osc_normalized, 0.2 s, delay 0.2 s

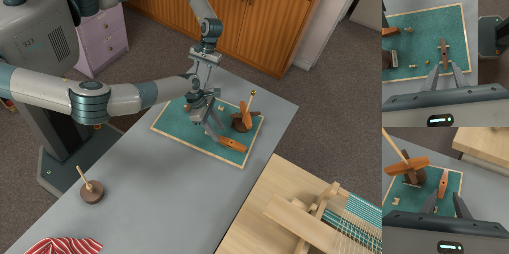R 745 192 81, 54 11 -83, 20 -98 0, 48. L 543 364 78, 4 -34 -94, -99 -13 0, 41. Base. Camera 947 -419 998, -27 51 -82, 84 54 6

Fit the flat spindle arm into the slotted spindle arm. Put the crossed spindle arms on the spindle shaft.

[0.000, 0.000, 0.000, 0.000, 0.000, 0.000, 0.24, 0.000, 0.000, 0.000, 0.000, 0.000, 0.000, 0.37, 0.000, 0.000, 0.000]
